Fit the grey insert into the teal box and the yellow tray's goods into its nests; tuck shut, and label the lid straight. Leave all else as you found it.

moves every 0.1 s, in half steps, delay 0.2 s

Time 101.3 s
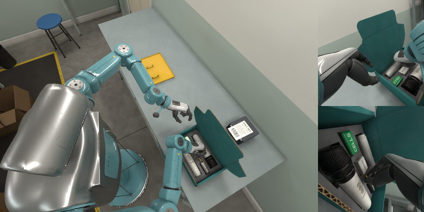C562 R545724292524584451589500545000t515537625i516557625m506544574e496681233 L527695334531589466405529490021t515478624i515428625m507457574e448651409

R495502510
hold
R499500503
hold
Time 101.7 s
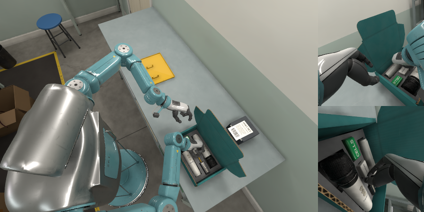C562 R544724295525584451589500545000t515537625i516557625m506544574e496681235 L527695334531589466405529490021t515478624i515428625m507457574e448651409

hold
R501500497
R502500495
R505500490
R508500487e506492485
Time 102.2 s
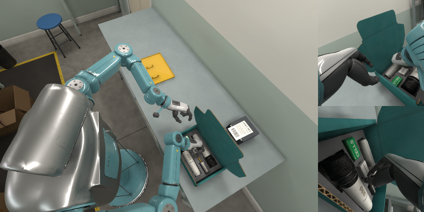C562 R544724295524584451589500545000t515537625i516557625m506544574e496681235 L527695334531589466405529490021t515478624i515428625m507457574e448651409

R511500482
R510500480
R508502480
R507500485
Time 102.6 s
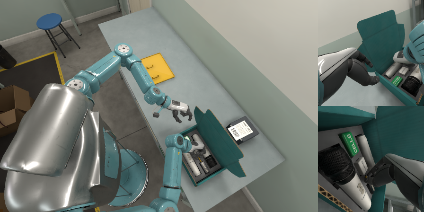C562 R545724292525584451589500545000t515537625i516557625m506544574e497680233 L527695334531589466405529490021t515478624i515428625m507457574e448651409

R506500487
R505500490
hold
R501500497
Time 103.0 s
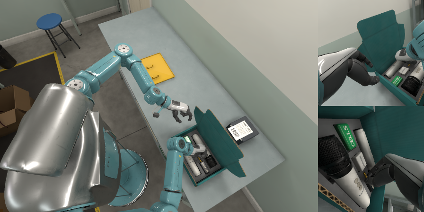C562 R547724288524584451589500545000t515537625i516557625m506544574e497680230 L527695334531589466405529490021t515478624i515428625m507457574e448651409

hold
hold
hold
hold
hold
hold
R502500499
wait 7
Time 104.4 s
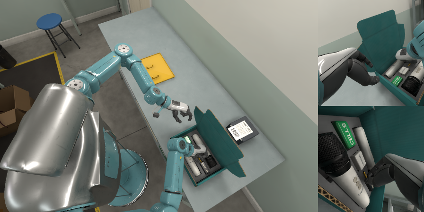C562 R547724288524584451589500545000t515537625i516557625m506544574e497680229 L527695334531589466405529490021t515478624i515428625m507457574e448651409

R499500498
hold
hold
hold
R502500499
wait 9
R498496501
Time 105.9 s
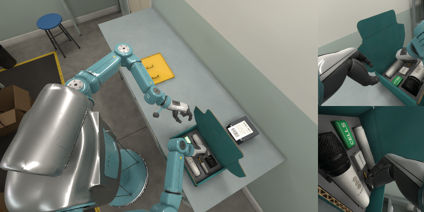C562 R547724287524584451589500545000t515537625i516557625m506544574e497680229 L527695334531589466405529490021t515478624i515428625m507457574e448651409

R499488503
R497478503
R494464502
R493448498500498500500
R489432493
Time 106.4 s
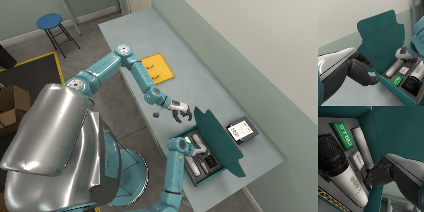C562 R547721288524584451589500545000t515537625i516557625m506544574e497679229 L527695334531589466405529490021t515478624i515428625m507457574e448651409

R483422489498496501500
R483422487500488500500e517466475
R484430484500480500500
R490444482500472500500
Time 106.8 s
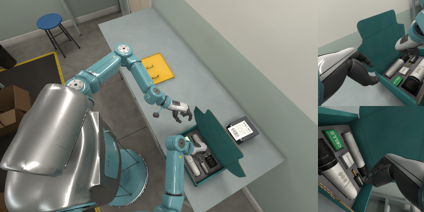C562 R545708287526584452589500546000t515537625i516557625m506544574e500675227 L527695334531589466405529490021t515478624i515428625m507457574e448651409

R493458481500466500500
R498466482501462502500
R498470482501460502500
R498470482502460499500
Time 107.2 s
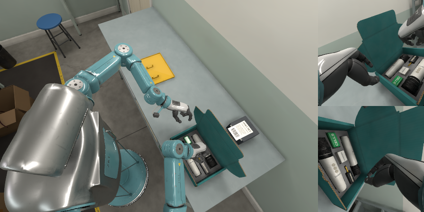C562 R543696283535584458578499563000t515537625i516557625m506544574e502669217 L527695334531589466405529490021t515478624i515428625m507457574e448651409

R498472482502462499500
R498474482501462502500
R500476481501460502500
R500476481503460501500
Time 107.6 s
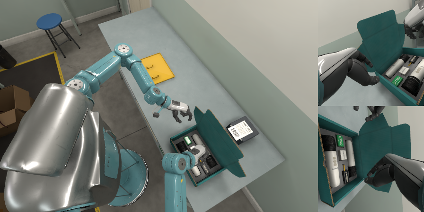C562 R542690280545584470557499582000t515537625i516557625m506544574e500666205 L527695334531589466405529490021t515478624i515428625m507457574e448651409

R500478481503460501500
R500478481501462502500
R500480481501462502500
R500482481501460502500
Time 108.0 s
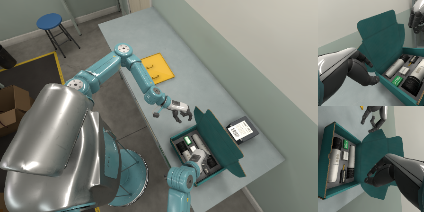C562 R542685277551585485531498595000t515537625i516557625m506544574e497662193 L527695334531589466405529490021t515478624i515428625m507457574e448651409

R500484481501460502500
R500488483500464500500
R501492485500468500500
R501494489503476501500e496486489
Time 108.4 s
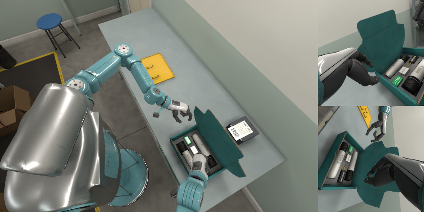C562 R542681273552585500503498600000t515537625i516557625m506544574e494658185 L527695334531589466405529490021t515478624i515428625m507457574e448651409

R502494493503484501500
hold
hold
hold
